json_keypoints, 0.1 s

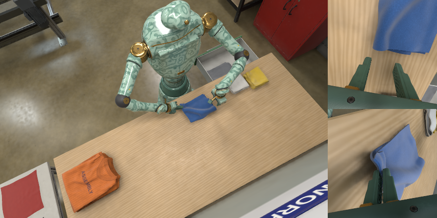R 359 -110 844, 11 78 -62, 8 61 79, 5. L 469 116 942, 0 1 -100, -100 -1 0, 40. Base. Camera 828 -343 2189, -36 8 -93, 43 90 -9
{"right": {"points": [345.5, -203.3, 918.5, 357.9, -117.3, 834.8, 359.8, -102.3, 854.1]}, "left": {"points": [468.8, 115.4, 1062.0, 438.7, 116.1, 942.0, 498.5, 116.5, 942.0]}, "base": [0.0, 0.0, 0.000]}

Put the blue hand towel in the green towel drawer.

{"right": {"points": [345.7, -203.4, 918.3, 357.4, -122.0, 828.7, 360.5, -97.8, 859.8]}, "left": {"points": [468.9, 115.5, 1061.9, 438.9, 116.1, 941.9, 498.7, 116.5, 941.8]}, "base": [0.3, 0.0, 0.000]}
